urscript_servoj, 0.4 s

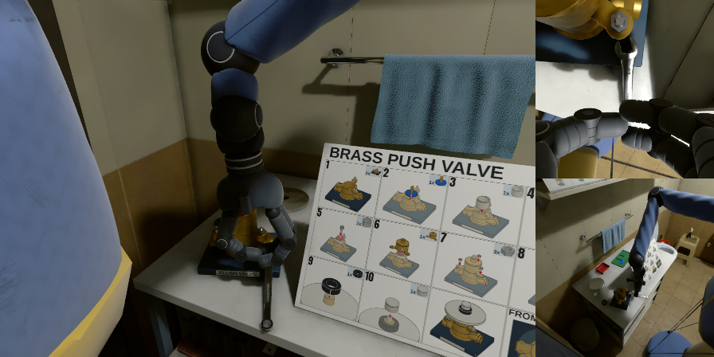R joints 91 18 -126 119 -64 -15 -98, 531 -65 880, 0 -10 -99, 27 -96 10, 0, tips 0 -9 156, 15 4 155, -15 8 160. Torso joints 874. Camera 69 -281 1276, 84 36 -42, 37 -93 -4
servoj([1.5848, 0.3085, -2.1973, 2.0728, -1.1107, -0.2616, -1.7075])
rq_move(255)
set_thumb([0.000, -0.009, 0.156])
set_index([0.015, 0.004, 0.155])
set_middle([-0.015, 0.008, 0.160])
set_torso([0.874])

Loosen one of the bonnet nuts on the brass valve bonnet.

servoj([1.5706, 0.2805, -2.1617, 2.0546, -1.1347, -0.2220, -1.4187])
set_thumb([0.000, -0.007, 0.155])
set_index([0.015, 0.004, 0.158])
set_middle([-0.015, 0.004, 0.158])
set_torso([0.870])
